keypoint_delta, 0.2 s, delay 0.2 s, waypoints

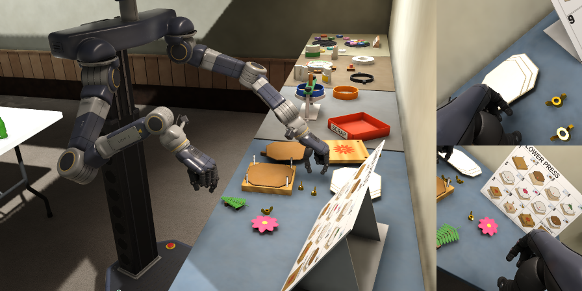R -72 655 1077, 0 100 0, 94 0 -34, 17, tips 14 24 124, 15 69 125, 7 43 74, -10 40 66, -21 39 60. L 313 761 1339, 0 100 0, -96 0 29, 17, tips 15 -24 125, 16 -69 125, 6 -44 74, -10 -40 66, -22 -39 60. Base. Camera 1658, -2 44 90, 100 5 0

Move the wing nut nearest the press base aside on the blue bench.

R500499500493501501502501498t500500500i500500500m500500500r500500500l500499499 L487499492506500498490501503t500493500i500505500m500500500r500500501l500501500
